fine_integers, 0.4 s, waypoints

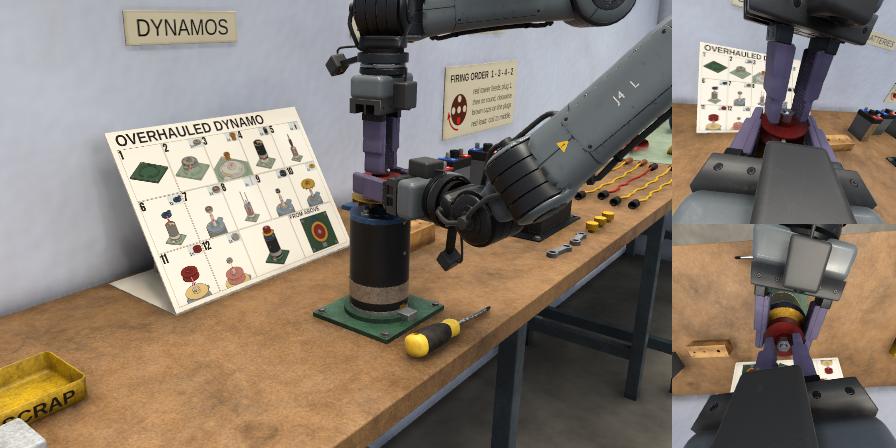R 509 -129 237, 0 0 -100, 54 84 0, 25. L 510 -133 210, 59 -81 0, -81 -59 0, 58. Base. Camera 562 771 427, 1 -95 -30, -100 -1 -1
50861,-12948,23663,8842,30086,-29,2503,51039,-13287,20952,16531,-8468,16565,5781,0,0,0

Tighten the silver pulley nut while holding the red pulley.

50845,-13015,23641,4443,31097,29,302,51049,-13297,20954,16530,-8459,16560,4761,-6,3,-2
